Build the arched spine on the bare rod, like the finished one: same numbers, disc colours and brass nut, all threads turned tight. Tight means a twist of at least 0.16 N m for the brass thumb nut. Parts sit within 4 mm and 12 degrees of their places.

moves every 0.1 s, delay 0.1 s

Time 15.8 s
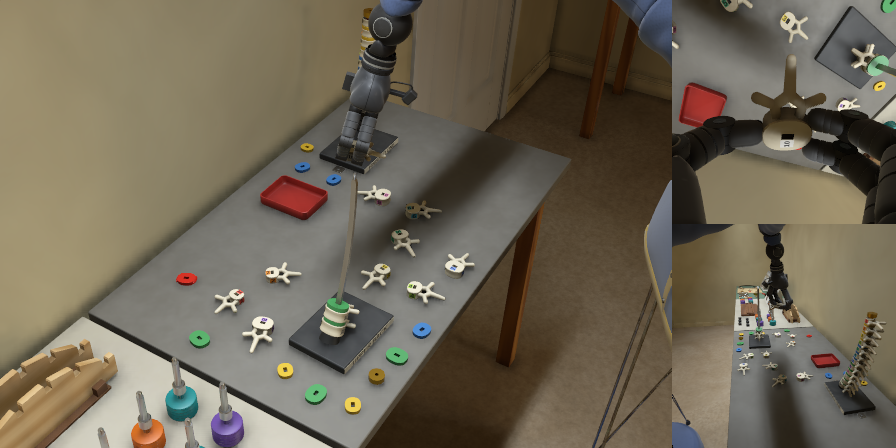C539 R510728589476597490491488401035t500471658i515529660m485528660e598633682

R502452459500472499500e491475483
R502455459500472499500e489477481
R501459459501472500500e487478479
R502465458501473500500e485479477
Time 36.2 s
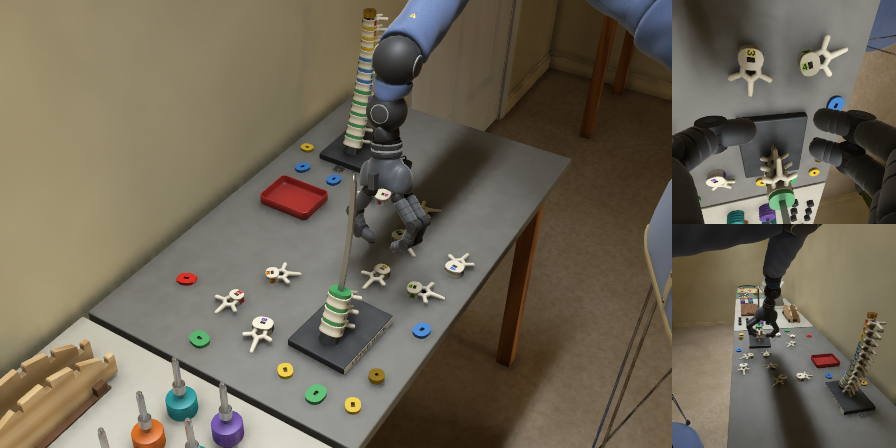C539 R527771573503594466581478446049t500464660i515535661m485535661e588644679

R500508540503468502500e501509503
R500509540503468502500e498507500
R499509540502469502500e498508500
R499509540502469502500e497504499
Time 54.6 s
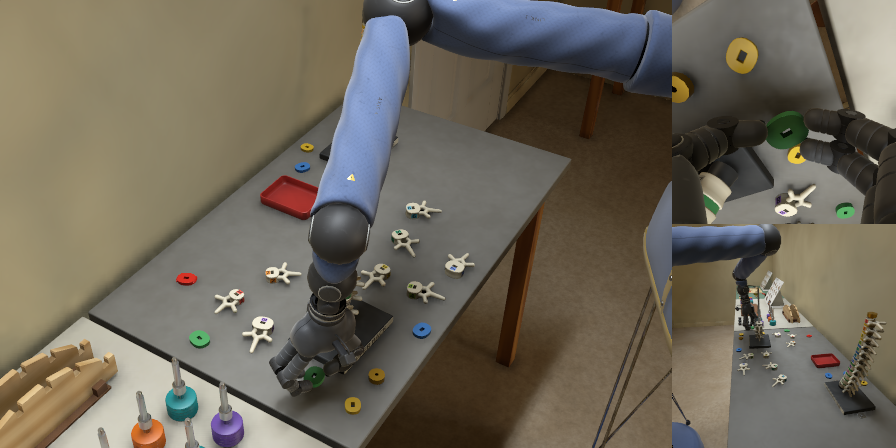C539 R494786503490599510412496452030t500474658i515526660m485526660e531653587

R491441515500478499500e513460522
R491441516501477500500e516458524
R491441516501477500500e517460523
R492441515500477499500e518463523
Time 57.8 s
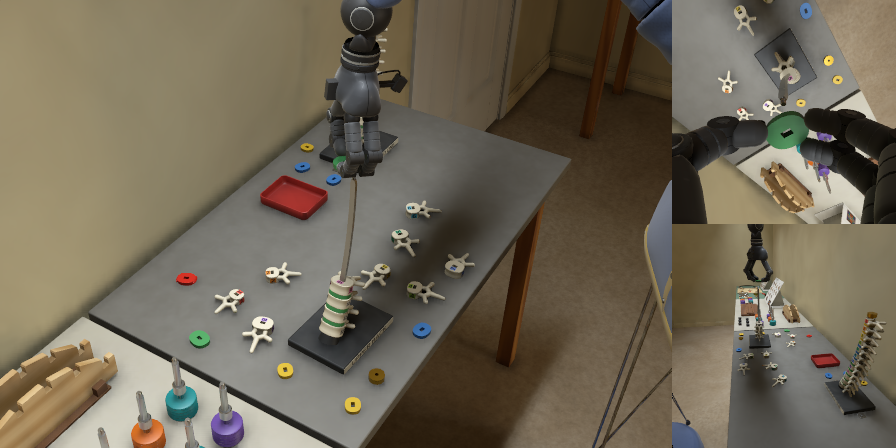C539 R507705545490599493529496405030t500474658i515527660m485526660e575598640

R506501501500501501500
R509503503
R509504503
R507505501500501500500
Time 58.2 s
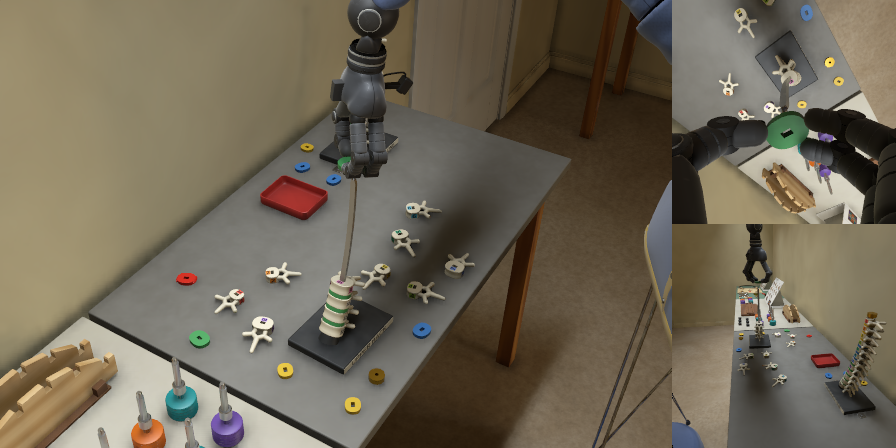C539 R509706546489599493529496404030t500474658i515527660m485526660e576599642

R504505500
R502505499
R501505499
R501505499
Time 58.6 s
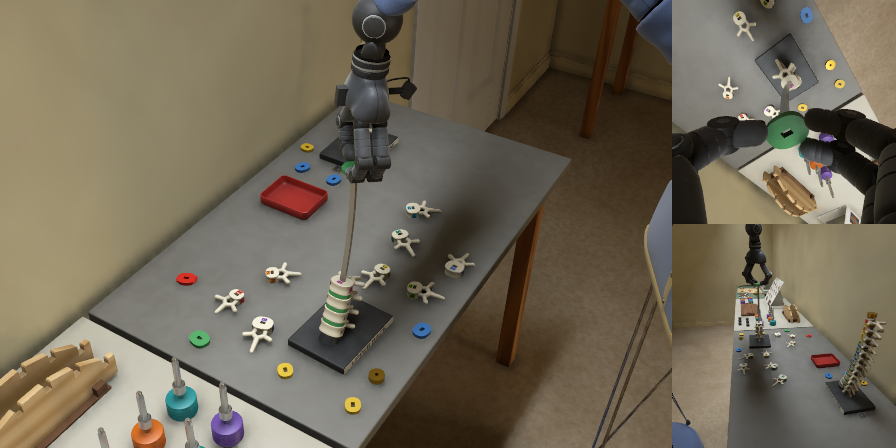C539 R510709546489599493528496404030t500474658i515527660m485526660e576600643

R501505499
R501507499
R501510498499500501500
R501511498498500502500
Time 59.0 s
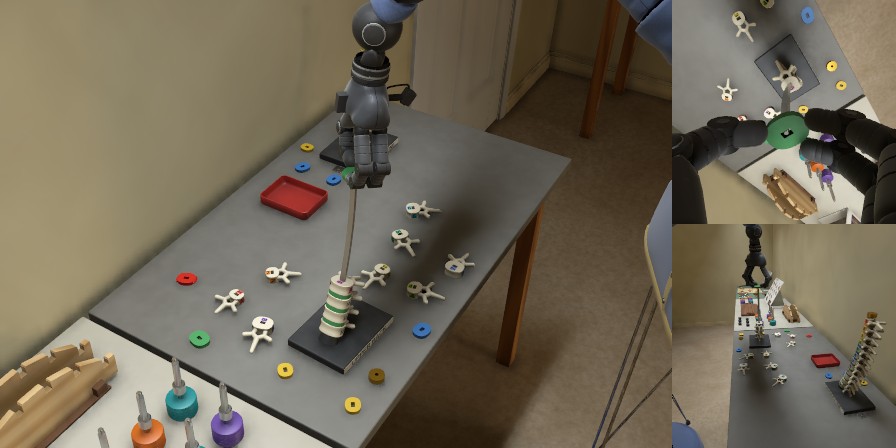C539 R510713546489599493528496404030t500474658i515527660m485526660e575602644

R501513499498500502500e499510508
R501520498498500502500e497514509
R500522497496500504500e498519513
R500526497495500505500e499524518
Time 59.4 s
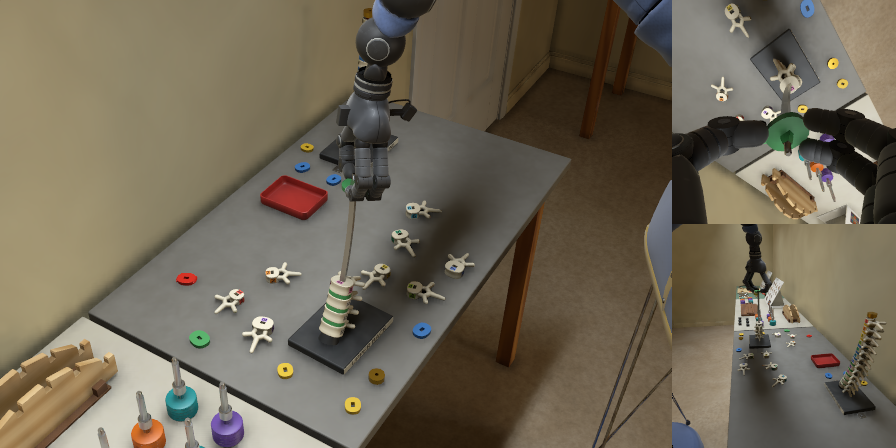C539 R510720546486598489528494404028t500475657i515526659m485525660e574606647

R500530497495500506500t500504499e499527520
R500532497495500506500t500503499i500497499m500498500e498530518
R499533496495500506500e498531519
R499532495495500505500e497530516
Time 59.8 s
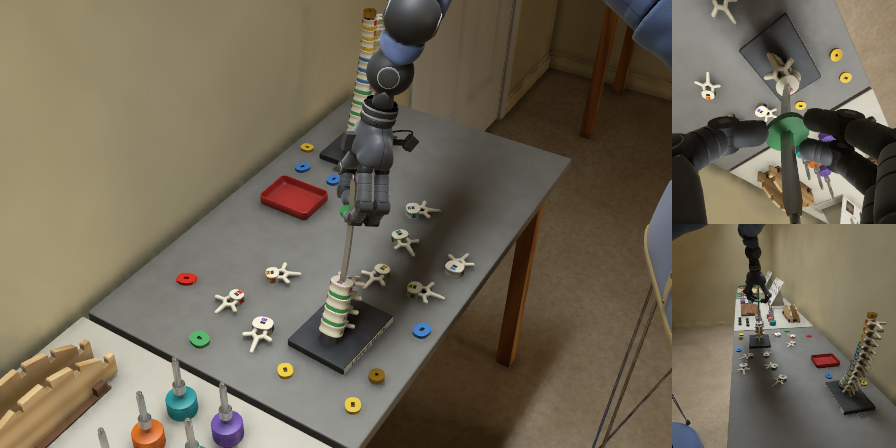C539 R510734545478596482528489405028t500475658i515526660m485525660e573617653

R499531495495500504500m500498499e497528513
R498531495495500503500
R497532494496500503500
R497533493496500503500
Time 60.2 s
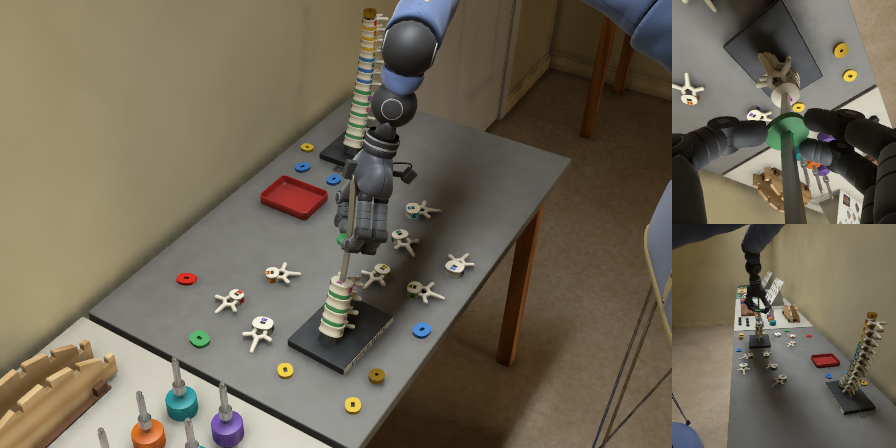C539 R508749543472593476529484406029t500474658i515526660m485525660e571629658

R497532493496500503500e496530509
R497528494496500503500e497526507
R497522494497500503500
R498514496498500502500
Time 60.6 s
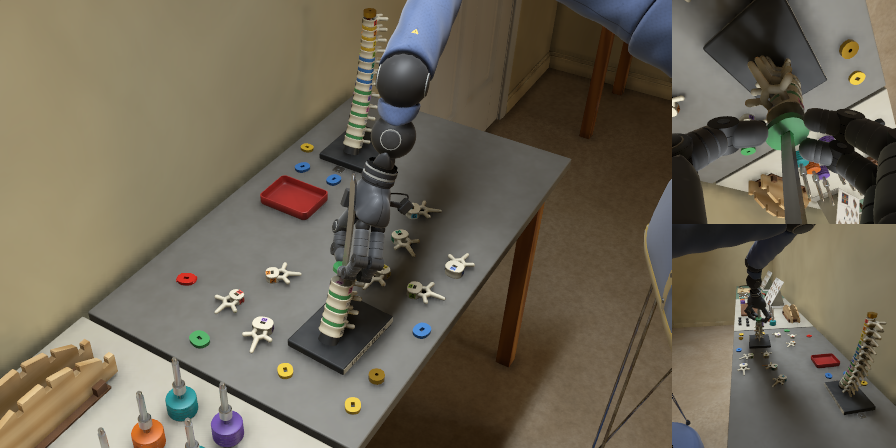C539 R507762541469590471529480407029t500474658i515526660m485525660e568641660

R500507497t500502499i500498499
Rt500501500i500499500m500499500
R500500499t500499500i500501500m500501500
Rt500498500i500502500m500502500
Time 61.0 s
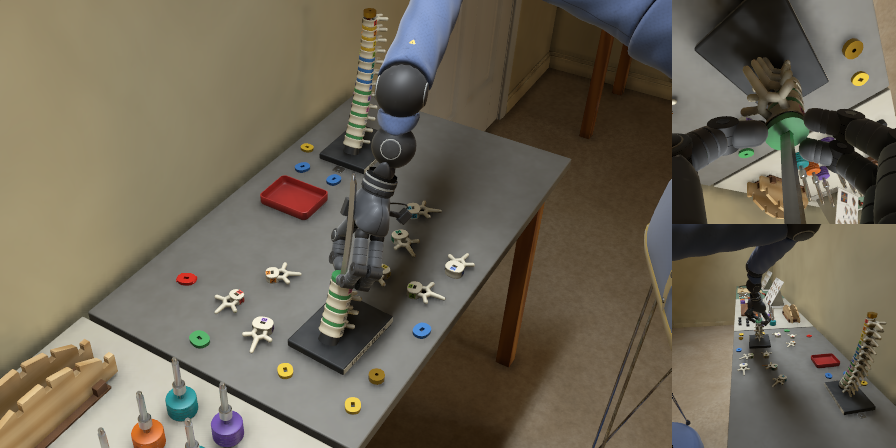C539 R506766540467590470530479407029t500474658i515526660m485525660e567645660

R501499499t500496500i500503500m500504500
Rt500495501i500504500m500505500
Rt500497500
Rt500497500i500502500
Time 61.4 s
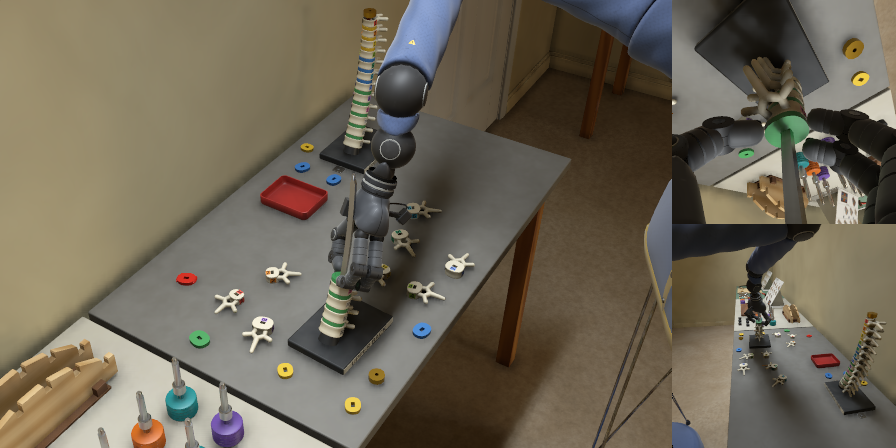C539 R506766540468590470530479407037t500470658i515530660m485529660e567645660

hold
hold
Rt500499501
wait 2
R503491501t500499500i500501500m500502500
R508483505
R519476509500499500500t500499500e519488516
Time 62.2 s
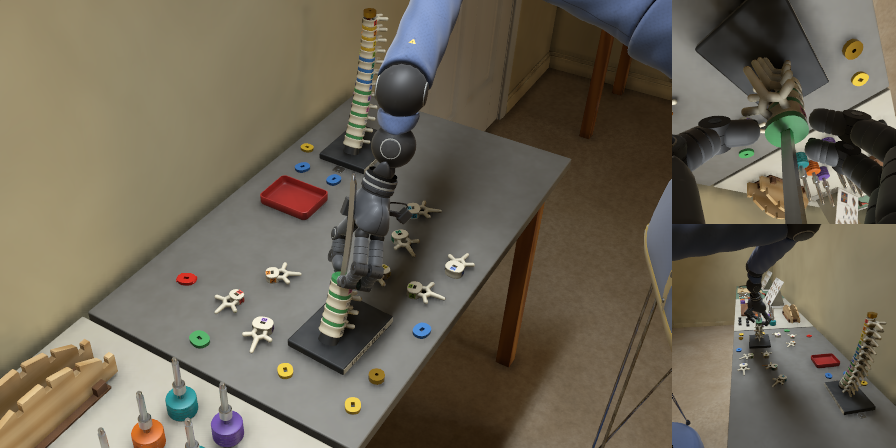C539 R506765541468590470530479407041t500467659i515531660m485531660e568644661

R526472514500497499500t500497500i500503500m500503500e526485521
R521478526503488496500m500502500e530488525
R507487537506477492500e525491520
R484494542508470490500e509489504
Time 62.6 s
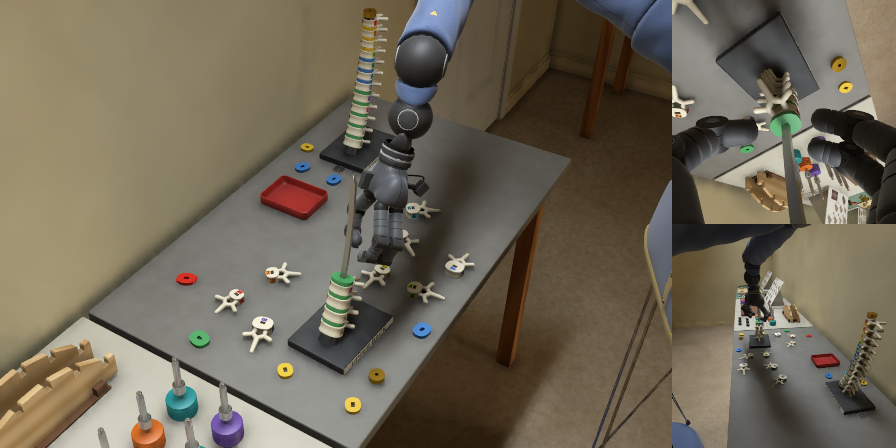C539 R515755548472591468537480409046t500465659i515534660m485534660e578638669

R465498541509468489500e488483483
R455502535511468490500e469480462
R452506526512469493500e458490452
R454513511511473495500e452503446
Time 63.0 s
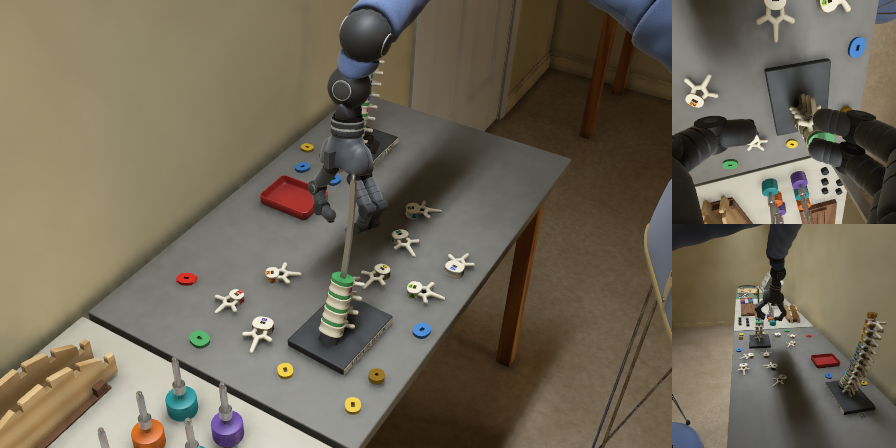C539 R504754566500596473572481433048t500464659i515534660m485534660e575631663

R458521496510478496500
R464526484508484498500
R470526476506489500500
R477526473504493501500
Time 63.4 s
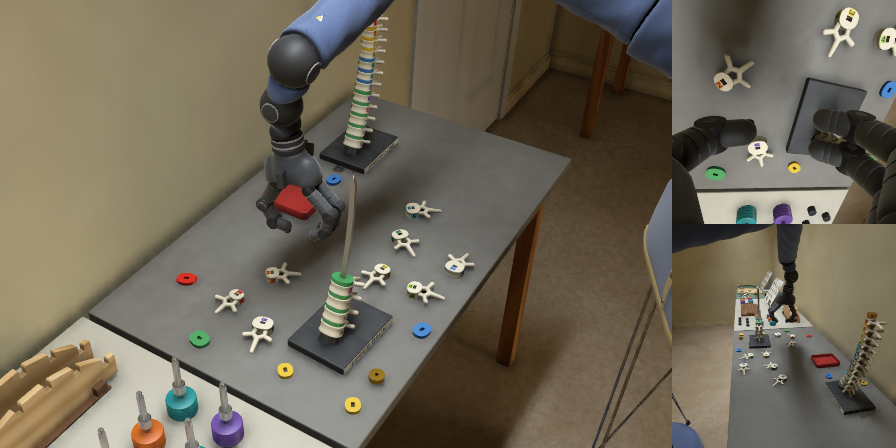C539 R486763568514598487589482459048t500464659i515534660m485534660e555633640

R480526471502496501500
R480526470502496501500
R481526469502496501500e477520457
R481525468502497501500e480520458
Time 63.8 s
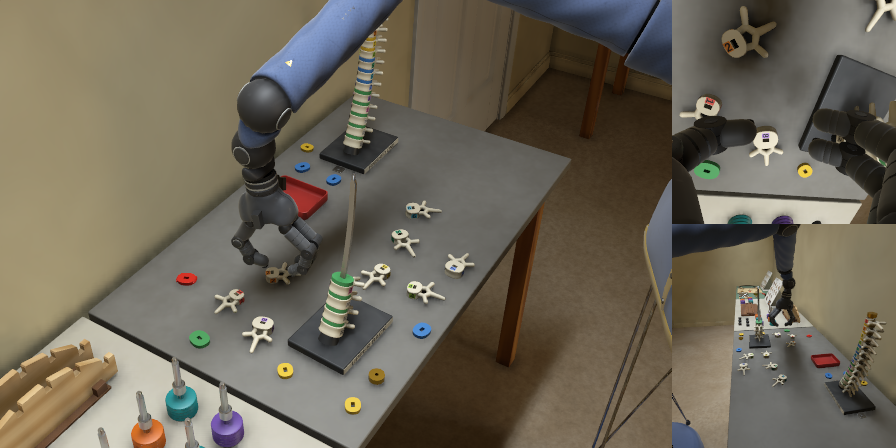C539 R476775556515599492593483466048t500464659i515534660m485534660e543640622

R483524470502497501500e482521459
R487519477
R491512484500498501500
R496505492
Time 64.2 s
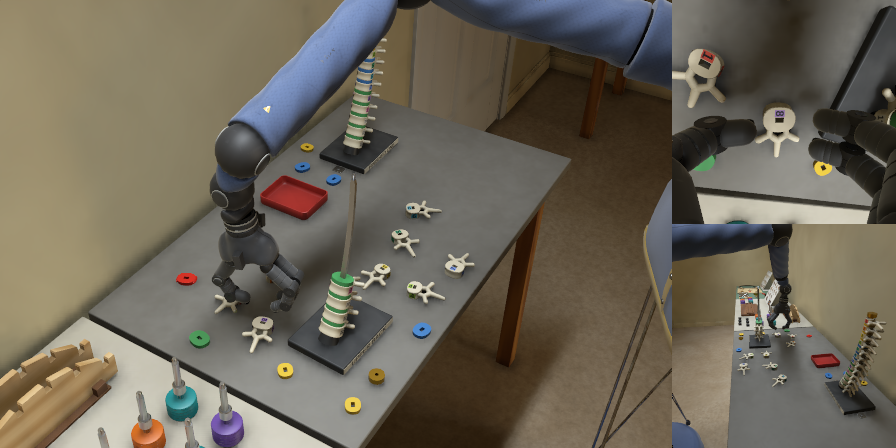C539 R468786544516599495594484470048t500464659i515534660m485534660e536648605

hold
hold
hold
R501502499
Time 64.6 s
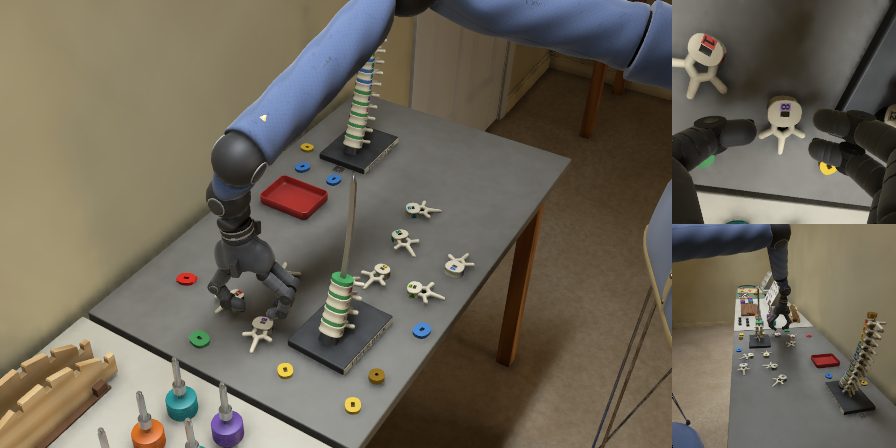C539 R467787542515599495594484471048t500464659i515534660m485534660e535649603

R502507499
R503514499
R503518499
R503517499
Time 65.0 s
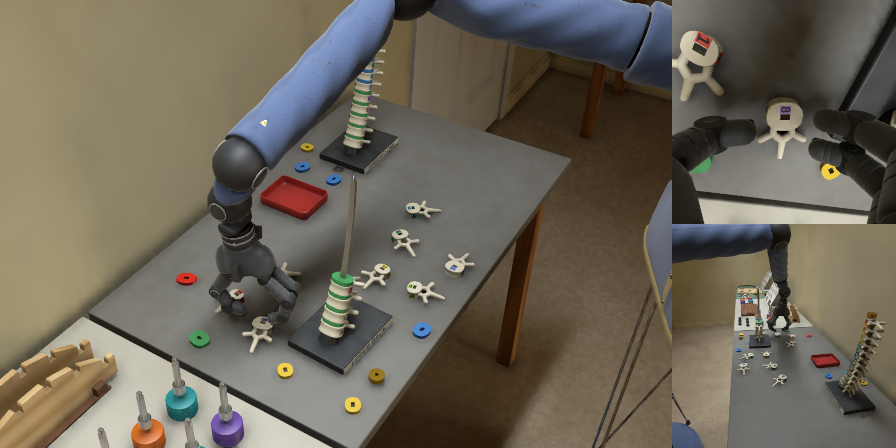C539 R467791542515599495594484471048t500464659i515534660m485534660e534652603

R503514499
R503509499
R502505499e498512498
R501502499e498512498
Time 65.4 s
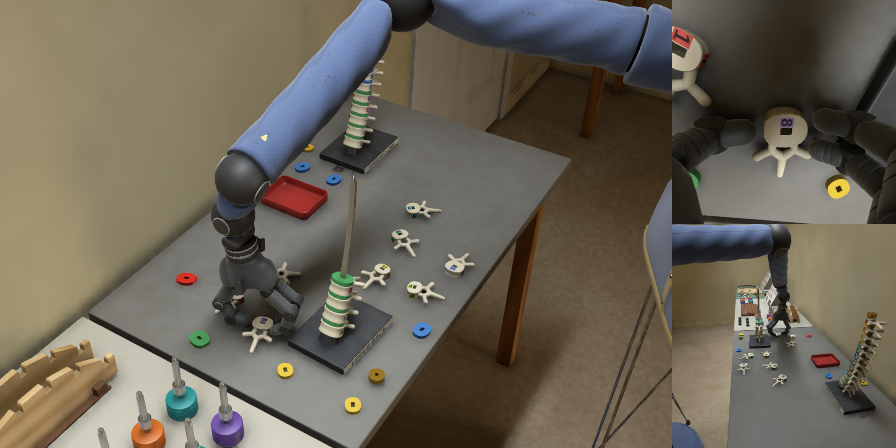C539 R468798542515599495594484471048t500464659i515534660m485534660e534656603

hold
hold
Rt500504500i500496500m500496500
Rt500511500i500488500m500488500
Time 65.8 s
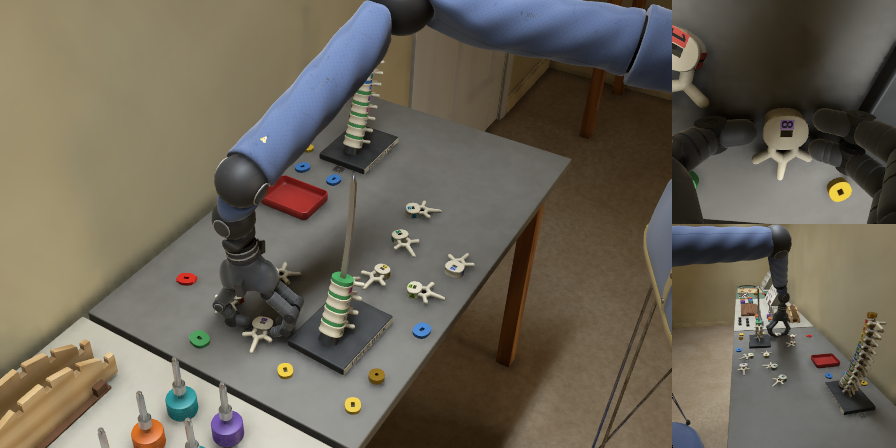C539 R468799542515599495594484471048t500464658i515534660m485534660e534658603

Rt500511500
Rt500505500i500495500m500495500
Rt500498500
Rt500501498i500497498m500499498
Rt500505497i500495497m500496498
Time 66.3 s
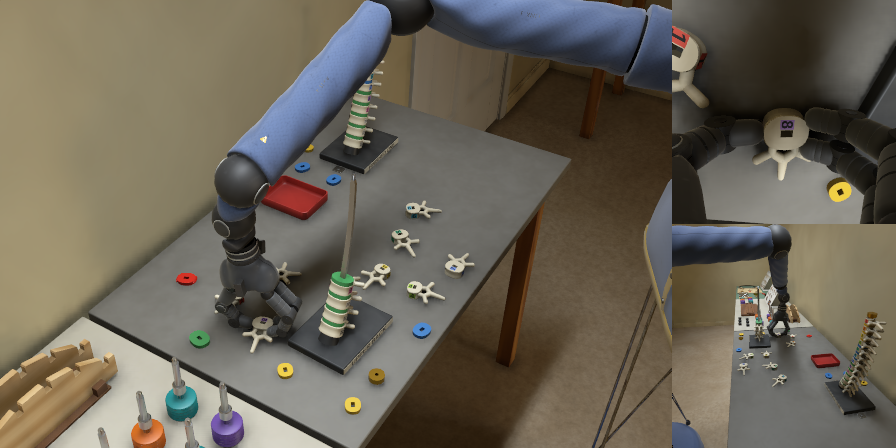C539 R468799542515599495594484471033t500471659i515528661m485526661e534658603

Rt500507497i500494498m500495498
hold
Rt500507497i500493498m500495498
Rm500495499
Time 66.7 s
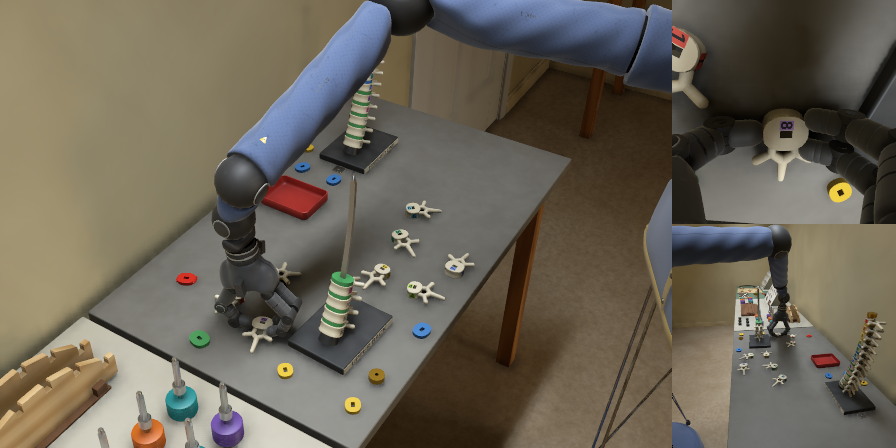C539 R468799542515599495594484471032t500471658i515526660m485525659e533658603

hold
Rt500508497
hold
hold
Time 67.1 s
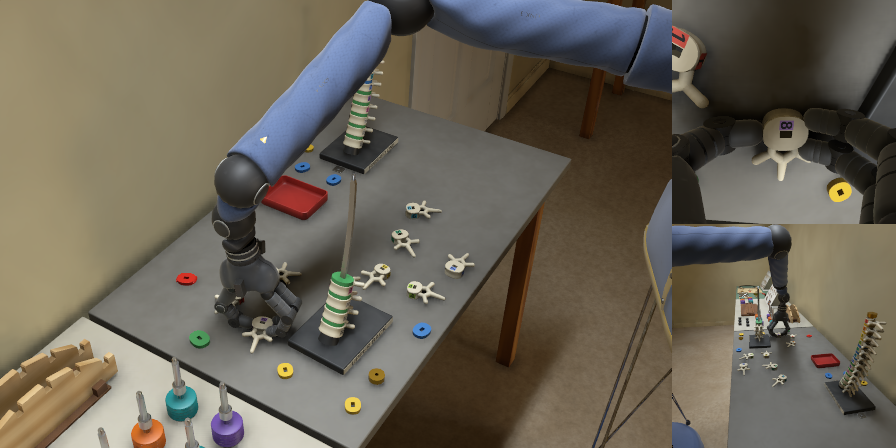C539 R468799542515599495594484471031t500471658i515526660m485524660e534658603

hold
R501498500
hold
hold
hold
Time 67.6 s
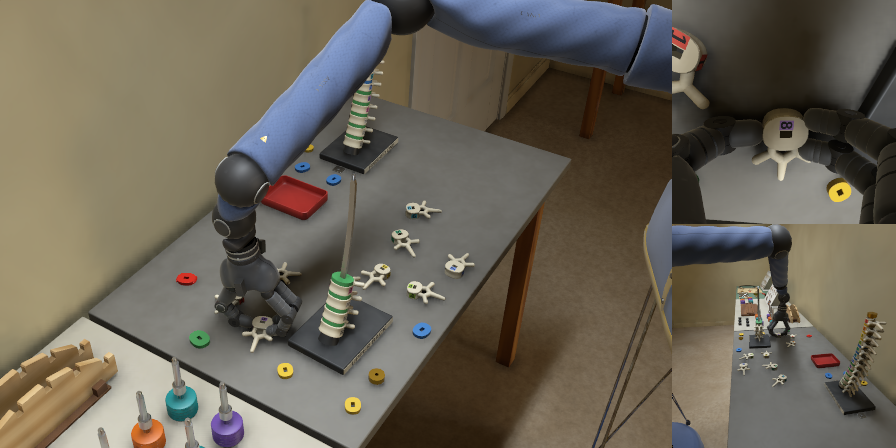C539 R468799542515599495594484471031t500471658i515526660m485524660e534658604

R501492500
R502484502
R506476512501496500500
R512474524501490500500
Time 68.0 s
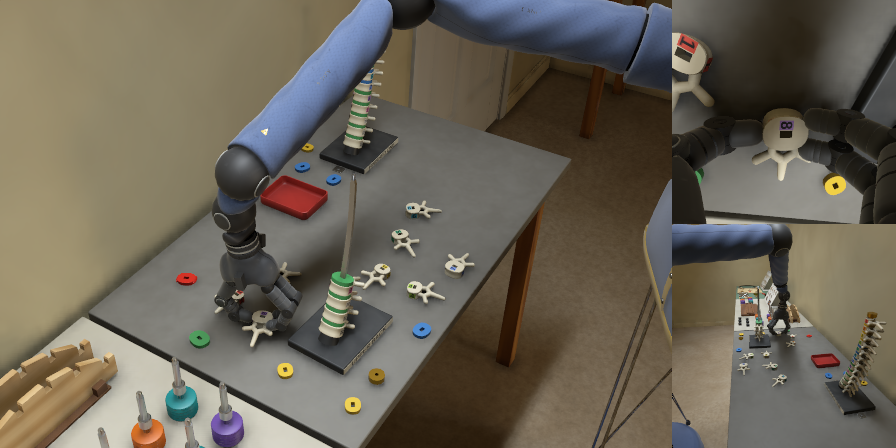C539 R469795543515599495595485472031t500471658i515526660m485524660e534656605

R518482537500485500500e511488529
R523493547500482499500e514496538
R525499551500481499500e516506544
R526499550500481499500e517504542
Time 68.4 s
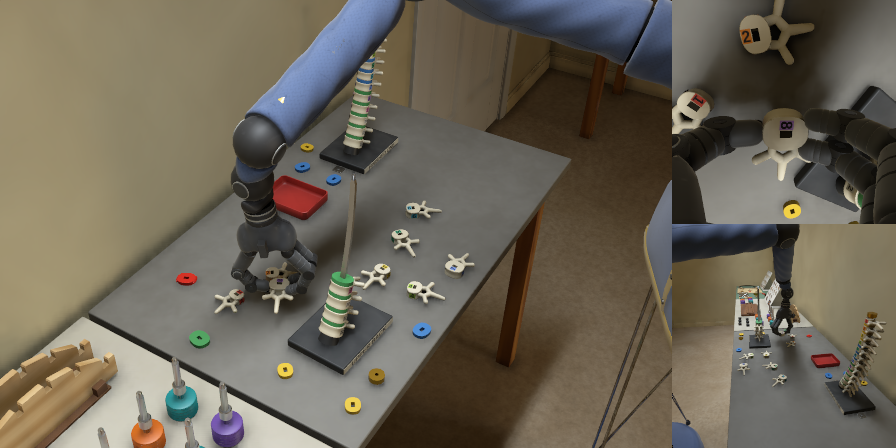C539 R477789561515599499599485495031t500471658i515526660m485524660e540649618

R528500549501481499500
R529498547501480500500e520499538
R531498547501480500500e524503543
R531500547501481499500
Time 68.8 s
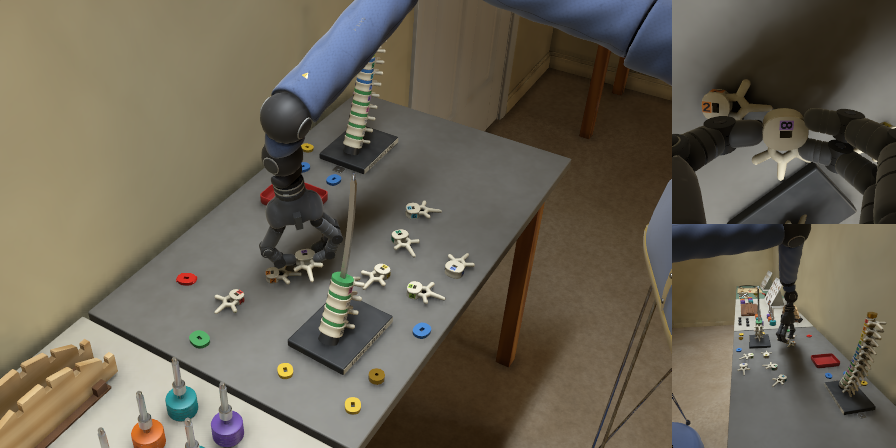C539 R490789583514599504596485525031t500471658i515526660m485524660e550648638

R526507540501484499500
R521514530500488499500e514512523
R512516516500493500500e508523517
R504515505501498500500e500522506
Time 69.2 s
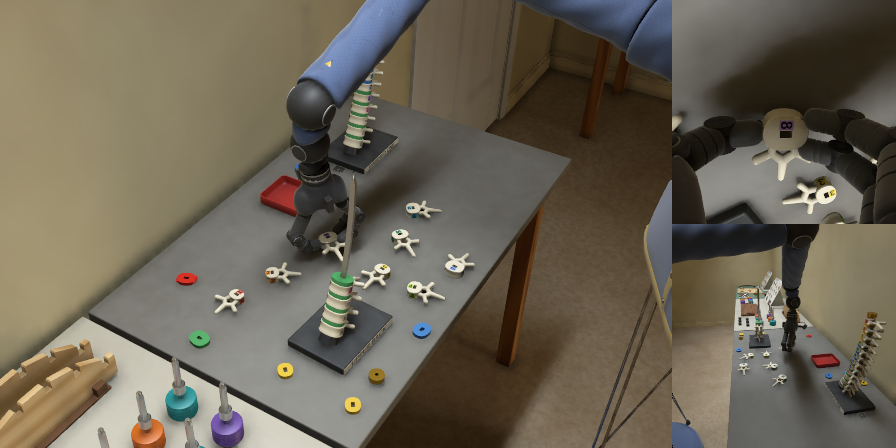C539 R501793599514599506588485545031t500471658i515526660m485524660e559649652

R500511499
R500507498
R501503499
Rt500506498i500495499m500496499
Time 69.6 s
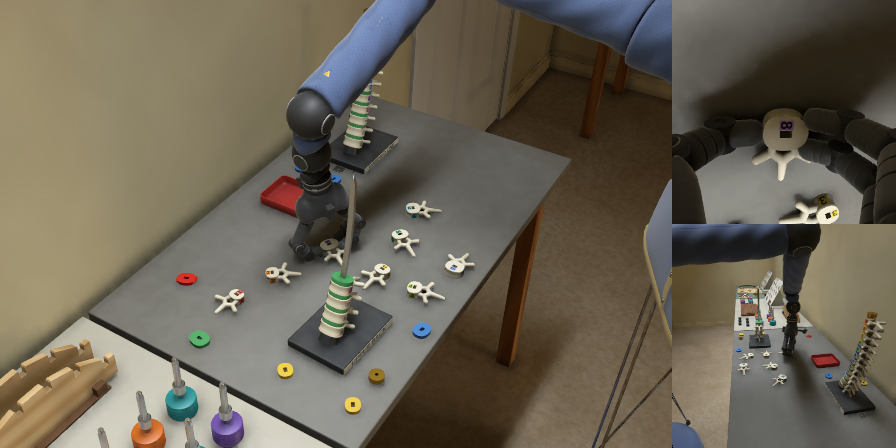C539 R501798600514599507588484546031t500471658i515526660m485524660e559655654

R501500499t500502500i500498500m500499500
Rt500499500i500501500m500501500
Rt500498500i500502500m500502500
Rt500496500i500503500m500503500
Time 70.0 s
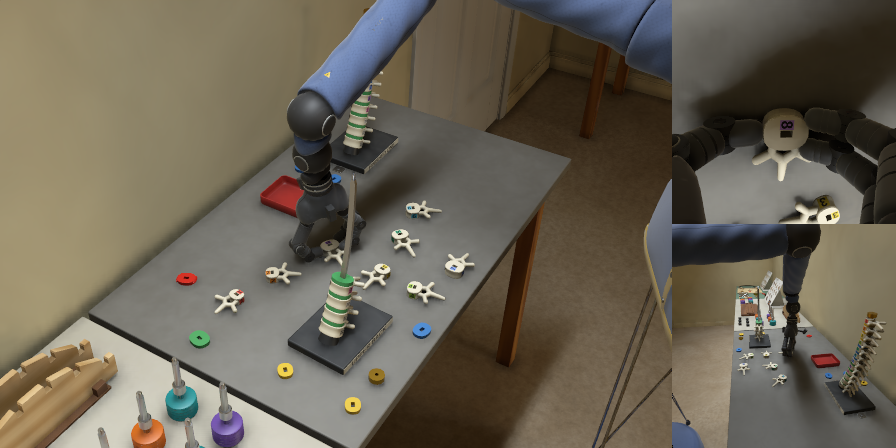C539 R501799600514599507588484546033t500471659i515528661m485525660e559655654

Rt500495500i500504499m500504499
Rt500492501i500507500m500509500
Rt500493501i500505500m500507500
Rt500494501i500503500
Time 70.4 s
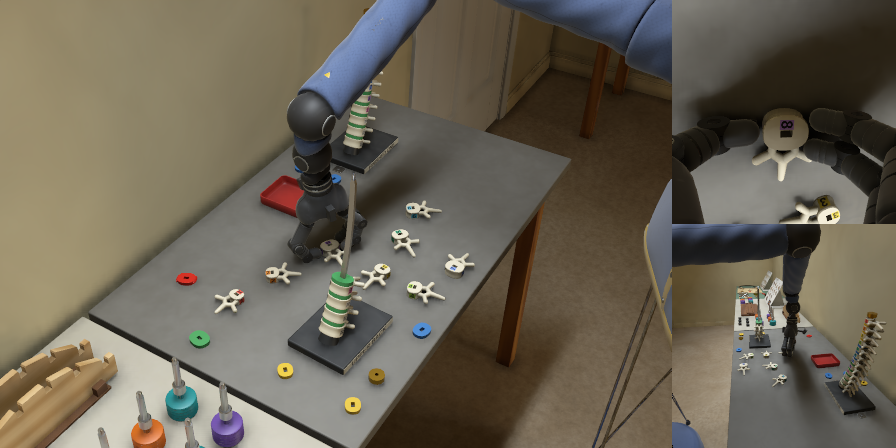C539 R501799600514599507588485546044t500466658i515533660m485531660e559655654

Rt500495502
hold
Rt500497502
hold
Rt500498502
hold
R500498500
R500491499t500499502
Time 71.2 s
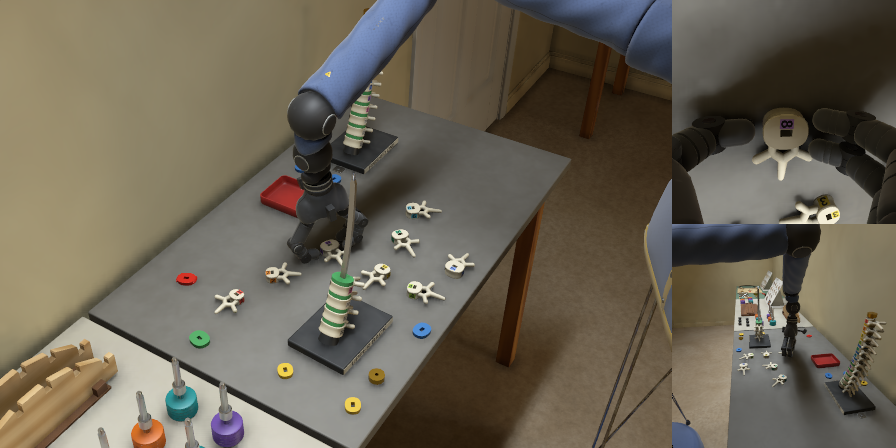C539 R501799600513599507588485546049t500463659i515534660m485534660e559655654

R499483498500502500500
R498477499499511500500t500502499
R498477501498521499500t500503498
R499484504498530500500
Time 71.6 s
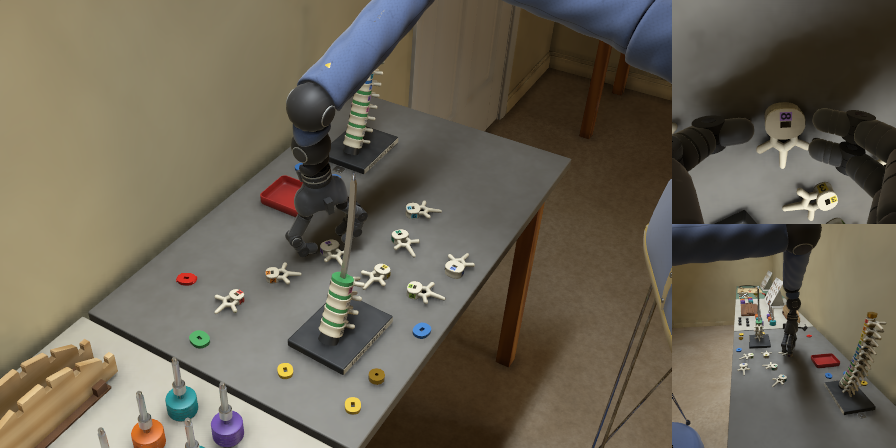C539 R500793599514599506591485539050t500462661i515534660m485534660e561653655

R500492505497535500500e515511520
R501497505497536500500e517513522
R501497504497536501500e519515523
R502498504497536502500e522516525
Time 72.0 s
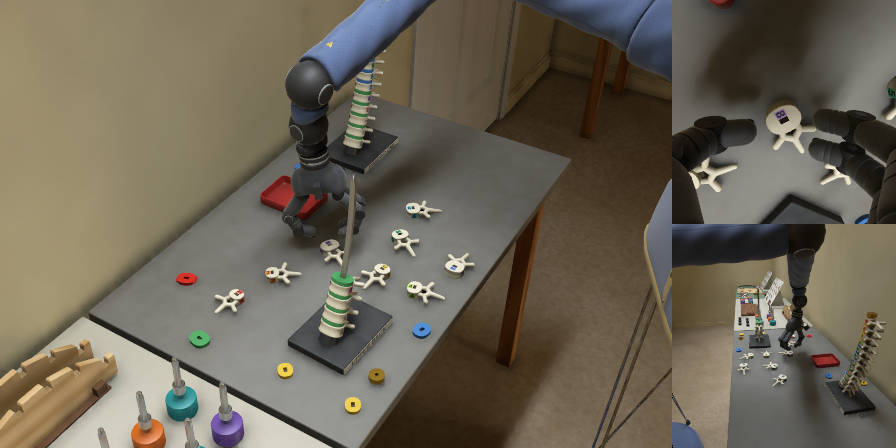C539 R499789602514599495599486491048t500464659i515534660m485534660e568656664

R502498504498536502500e522516524
R502498503498537502500e521516521
R503499502498537502500
R503499501498537503500
